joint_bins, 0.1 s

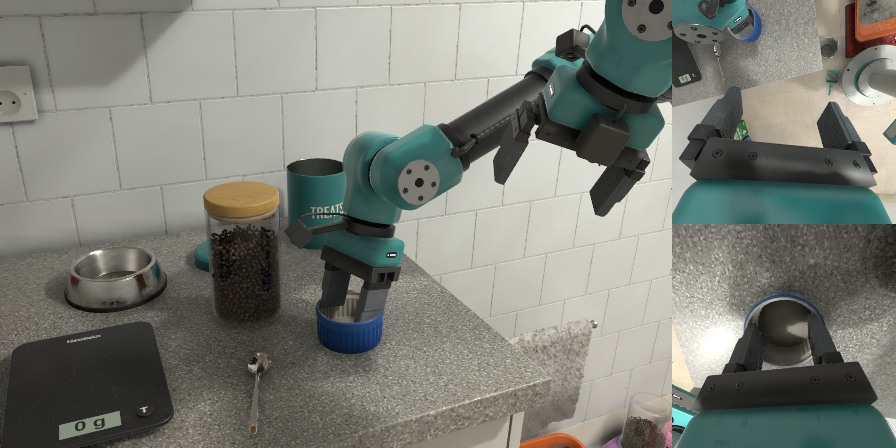R joints -21 58 65 -13 51 156, 783 11 956, 17 22 -96, 78 -62 -1, 55. L joints -25 15 106 -15 44 125, 569 112 1177, 32 -29 -90, -95 -11 -30, 94. Camera 680 726 1374, 16 -91 -38, -99 -17 0

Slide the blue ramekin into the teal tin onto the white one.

128 127 127 128 130 128 178 128 128 128 128 128 128 255
